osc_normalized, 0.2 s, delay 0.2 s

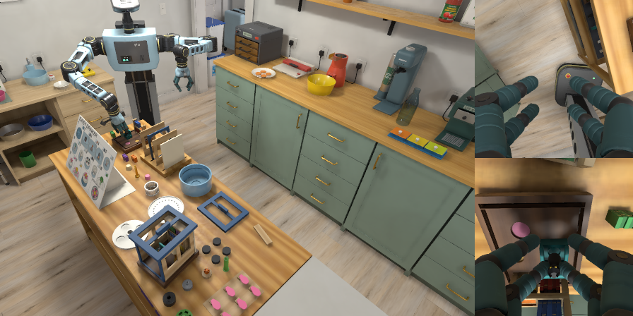R 526 -100 82, -9 12 -99, -84 -54 1, 30, tips 19 -23 131, 19 23 131, -19 12 131, -19 -12 132. L 416 284 279, 0 0 -100, 9 -100 0, 33, tips 19 25 131, 19 -25 131, -19 -26 131, -19 26 131. Base. Camera 2093 180 1100, -75 20 -63, 23 97 4

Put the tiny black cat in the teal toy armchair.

[-0.009, -0.006, -0.009, 0.015, -0.006, -0.082, 0.46, 0.000, 0.000, 0.000, 0.000, 0.000, 0.000, 0.000, 0.000, 0.000, 0.000, 0.000, 0.000, 0.000, 0.000, 0.000, 0.000, 0.000, 0.000, 0.40, 0.000, 0.000, 0.000, 0.000, 0.000, 0.000, 0.000, 0.000, 0.000, 0.000, 0.000, 0.000, 0.000, 0.000, 0.000]
